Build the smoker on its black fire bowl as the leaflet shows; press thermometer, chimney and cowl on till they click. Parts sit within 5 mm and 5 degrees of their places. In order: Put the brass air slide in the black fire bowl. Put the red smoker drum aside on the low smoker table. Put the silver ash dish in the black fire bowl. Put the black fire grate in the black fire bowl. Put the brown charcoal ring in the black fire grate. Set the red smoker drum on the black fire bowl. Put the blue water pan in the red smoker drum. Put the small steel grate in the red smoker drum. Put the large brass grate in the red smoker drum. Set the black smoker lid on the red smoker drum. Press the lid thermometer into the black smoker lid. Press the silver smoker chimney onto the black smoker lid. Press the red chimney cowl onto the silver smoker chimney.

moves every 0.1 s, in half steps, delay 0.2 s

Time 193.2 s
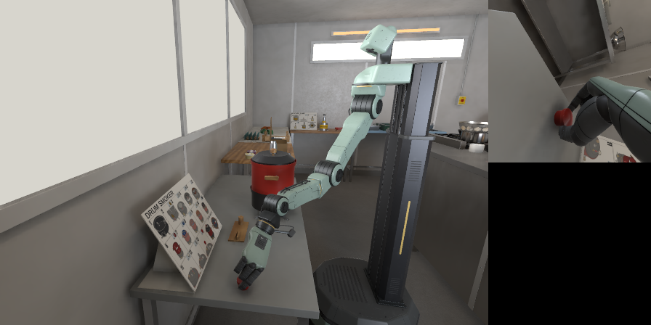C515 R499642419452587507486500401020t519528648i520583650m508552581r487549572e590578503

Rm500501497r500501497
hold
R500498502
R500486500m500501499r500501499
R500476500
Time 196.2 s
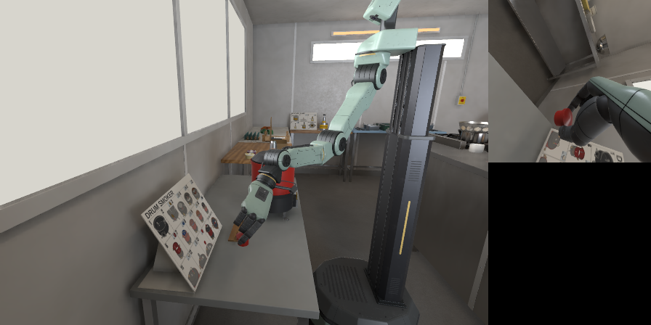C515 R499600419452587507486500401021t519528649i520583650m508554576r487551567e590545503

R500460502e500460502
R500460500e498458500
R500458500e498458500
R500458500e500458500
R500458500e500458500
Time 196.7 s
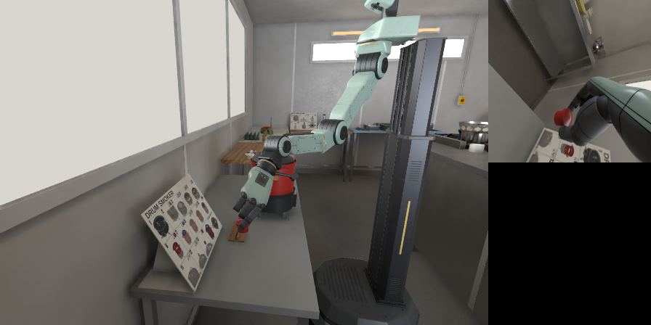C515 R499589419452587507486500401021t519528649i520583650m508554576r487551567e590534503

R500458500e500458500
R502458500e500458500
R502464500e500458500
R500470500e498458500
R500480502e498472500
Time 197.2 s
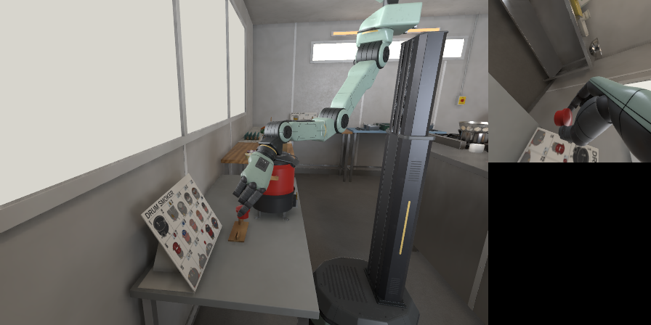C515 R500578419452587507486500401021t519528649i520583650m508554576r487551567e590522503

R500490502
R500498500
hold
hold
hold
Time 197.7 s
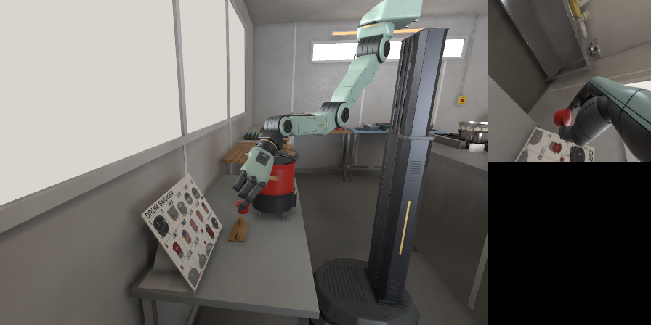C515 R499574419452587507486500401021t519528649i520583650m508554576r487551567e590516503

R507492525
R514486549
R518482566500502500500
R517478577500504498500
R520476584500504498500
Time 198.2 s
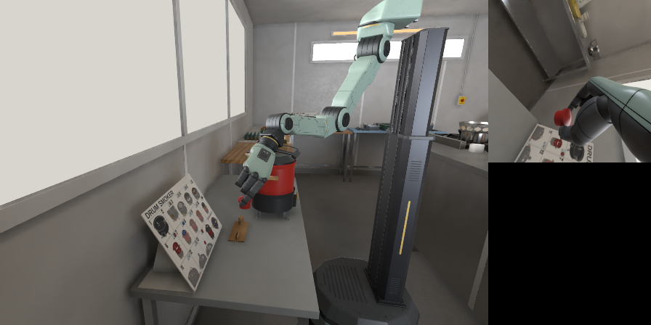C515 R501573423451587507486500401021t519528649i520583650m508554576r487551567e593521507

R521472594500504500500t503525494i504475493
R524470600502506500500
R524468602502506498500
R524468602502506498500
R524470602502506498500
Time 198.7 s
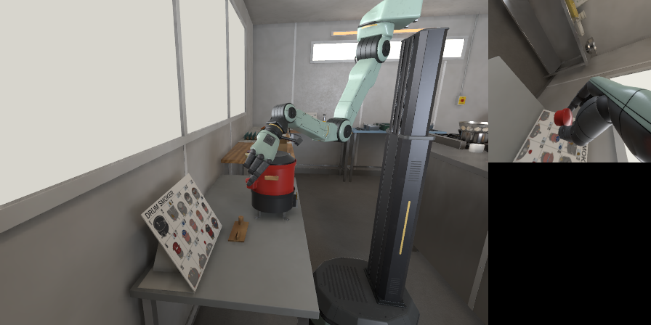C515 R507566447451587508483499402021t520528649i520583650m508554576r487551567e603535523

R526470602502506498500
R526470602502508498500
R526468602502508500500
R526466602502506500500
R526466600502506498500
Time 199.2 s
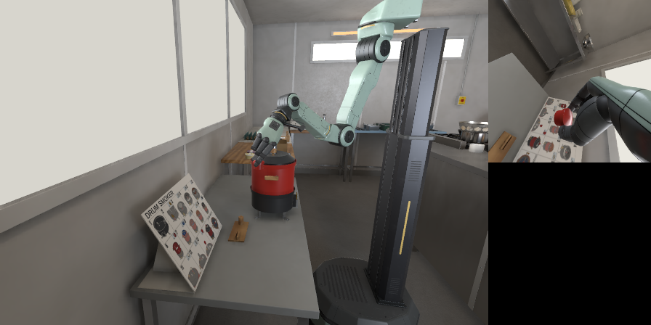C515 R515556478452587510477499403021t520528649i520583650m508554576r487551567e612542536

R526466600502508498500
R526464600502508498500
R526464600502506498500
R526466602502508498500
R528472601502508498500
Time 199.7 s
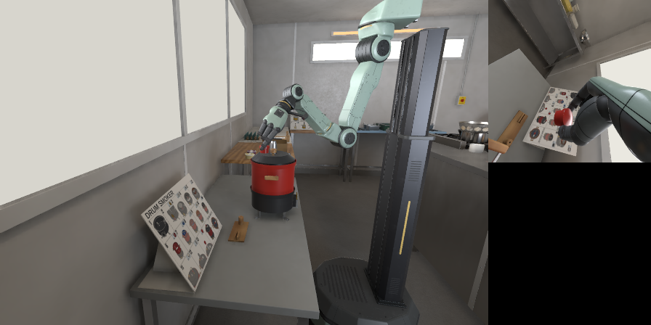C515 R522546505453587513472499404021t520528649i520583650m508554576r487551567e619546546

R528476601502508498500
R528482603502508498500
R531490605502508498500
R530496603502508500500
R527502593502506500500
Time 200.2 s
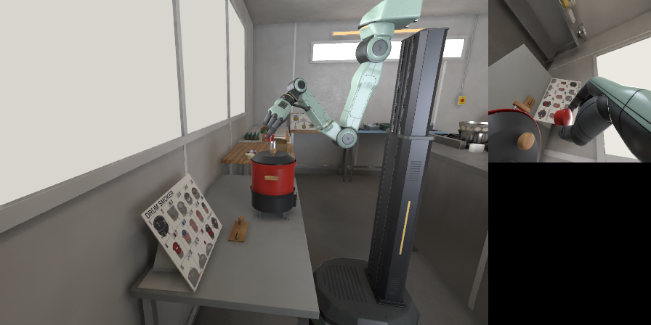C515 R530540533454588516466499406021t520528649i520583650m508554576r487551567e623547554

R522508582502504498500
R517510560502504498500
R511510539
R505506522
hold
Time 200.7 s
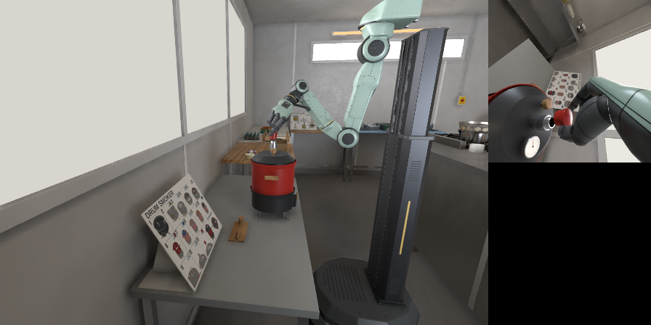C515 R536541554455588517462499408021t520528649i520583650m508554576r487551567e629549559

hold
hold
R500500500502500500500
hold
hold
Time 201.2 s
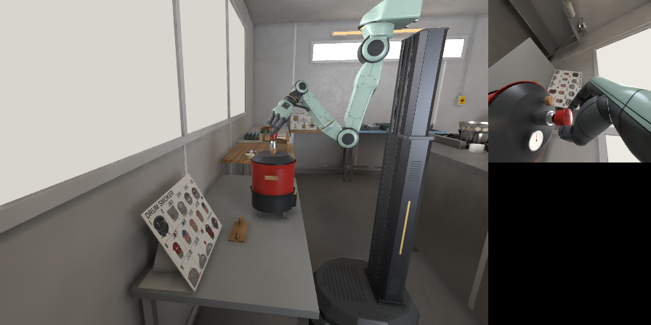C515 R536542556455588518461500408021t520528649i520583650m508554576r487551567e629549559

hold
R502500500
R502504500502500500500
R502508500
R502508500
R500508500
R500510500
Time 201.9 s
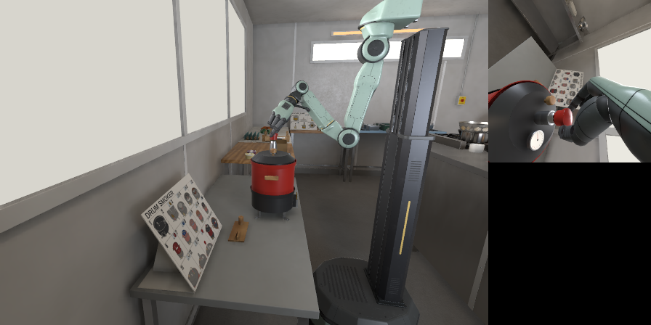C515 R536542556456587520461501408021t520528649i520583650m508554576r487551567e630549559

R500510500
R500508500
R500506500
hold
hold
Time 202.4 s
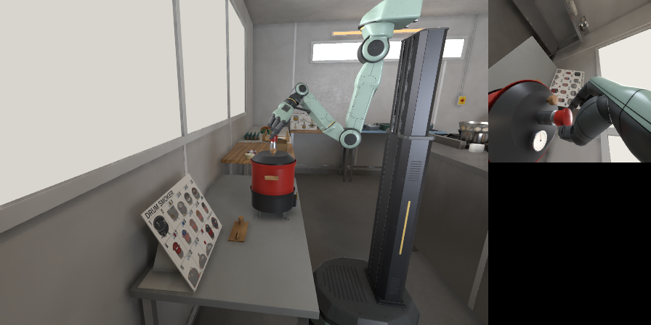C515 R536545556456587520461501408021t520528649i520583650m508554576r487551567e632549558

hold
R500504500t501524493
R500510500500500502500
R500512502
R500512502
R500512502
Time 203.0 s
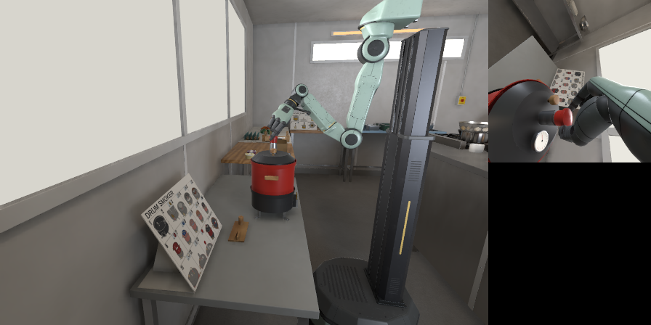C515 R536547556455587520461501408021t520528648i520583650m508554576r487551567e633549558

R498516502
R498518502
R498518502
R498518502502500498500
hold
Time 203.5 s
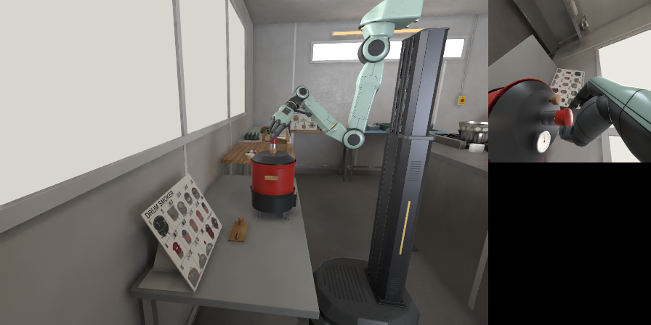C515 R537548556454587520461500408021t518529648i520583650m508554576r487551567e635549558

hold
R497508504t502512498i502486497
R497500504t501500500i500499500
Rt500499500i500501500
R498498502
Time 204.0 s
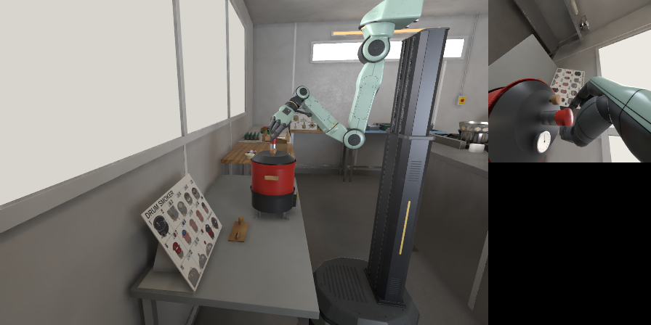C515 R537548556454586520461501408021t518529648i520583650m508554576r487551567e635549558

R500478500t499500500
R498454502498500500500t499499500i500500499
R488438522492498499500t500495500i500504500m500500501r500500501
R477430543486498500500t501493500i500507500m500499506r500498506
R461440563488508503500t501495500m500499507r500499506
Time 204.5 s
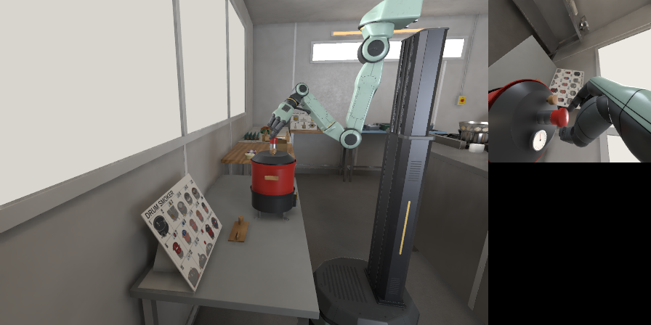C515 R536543556454587520461501408024t518527648i520585650m508554576r487551567e631549559

R452454574495520505500m500500507r500499507
R459464565506524501500m499500507r500499506
R471472548515522494500m499499506r500498505
R480486533513514494500r500499503
R486498522508506497500m500500502r500500502
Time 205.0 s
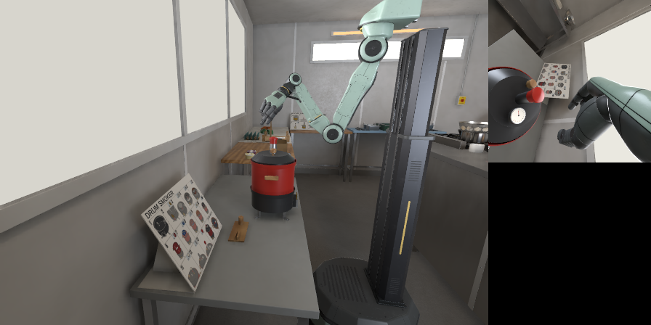C515 R527529572455587519452495412032t519521648i520592650m508553585r487549576e614544569

R493502513
hold
R502500500
hold
hold
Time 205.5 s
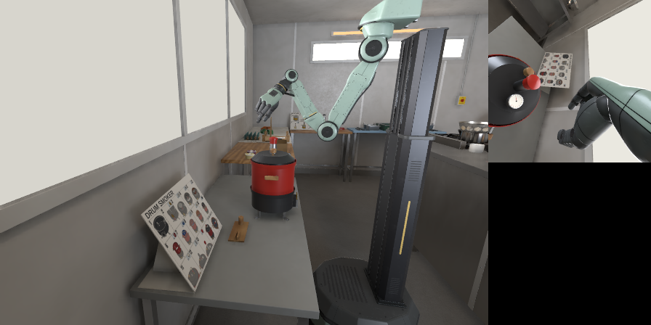C515 R524527578459587528446502416033t519521648i520592650m508553589r487549580e609542570

hold
Rt501500501
hold
hold
hold
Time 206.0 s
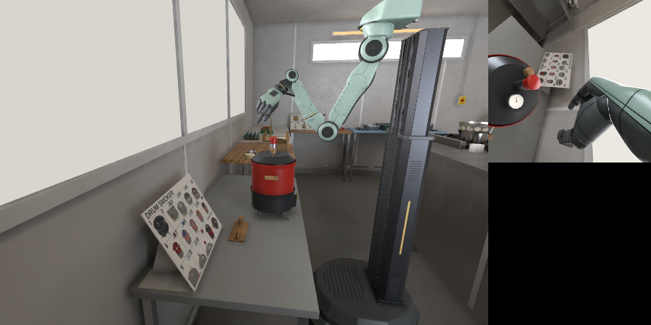C515 R524527578459587528446502416033t519520648i520592650m508553589r487549580e609542570

hold
hold
hold
hold
hold
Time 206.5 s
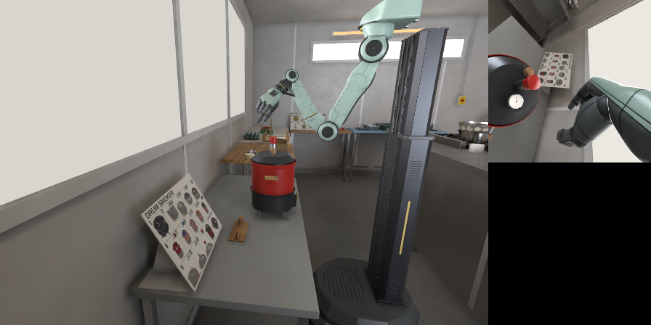C515 R524527578459587528446502416033t519520649i520592650m508553589r487549580e609542570

hold
hold
hold
hold
hold
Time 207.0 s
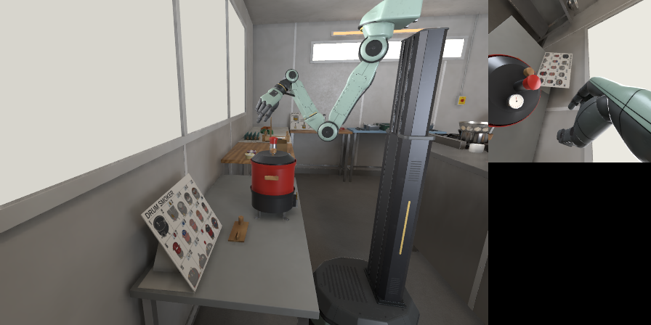C515 R524527578459587528446502416033t519520649i520592650m508553589r487549580e609542570

done
